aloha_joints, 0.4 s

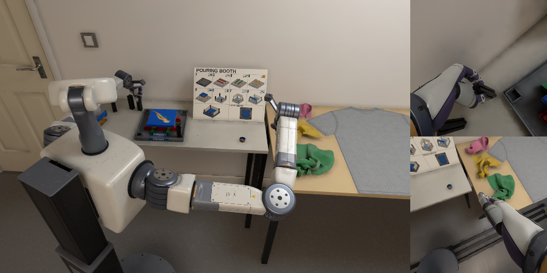R joints 76 70 -54 90 90 -90 50, 541 -391 1054, -24 48 -84, 85 -31 -42, 29, tips 55 104 74, 27 141 100, 4 153 102, -18 145 98, -40 123 85. L joints 67 40 -51 47 48 -59 22, 748 465 885, 0 0 -100, -95 -31 0, 19, tips 15 -29 124, 24 -63 125, 6 -63 125, -10 -40 61, -21 -40 55. Torso joints 661. Base. Camera -362 -614 1846, 67 37 -65, 48 -88 -1
[1.165, 0.697, -0.894, 0.828, 0.844, -1.035, 0.381, 0.19, 0.015, -0.029, 0.124, 0.024, -0.063, 0.125, 0.006, -0.063, 0.125, -0.010, -0.040, 0.061, -0.021, -0.040, 0.055, 1.320, 1.214, -0.950, 1.574, 1.569, -1.578, 0.880, 0.30, 0.055, 0.104, 0.074, 0.027, 0.141, 0.100, 0.004, 0.153, 0.102, -0.018, 0.145, 0.098, -0.040, 0.123, 0.085, 0.661, 0.000, 0.000, 0.000]

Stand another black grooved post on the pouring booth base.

[1.198, 0.725, -0.939, 1.039, 0.765, -1.191, 0.624, 0.04, 0.017, -0.046, 0.118, 0.023, -0.055, 0.122, 0.006, -0.055, 0.122, -0.010, -0.040, 0.058, -0.021, -0.040, 0.053, 1.319, 1.214, -0.950, 1.572, 1.568, -1.576, 0.878, 0.30, 0.055, 0.104, 0.074, 0.027, 0.144, 0.097, 0.004, 0.153, 0.103, -0.018, 0.145, 0.098, -0.040, 0.123, 0.085, 0.661, 0.000, 0.000, 0.000]
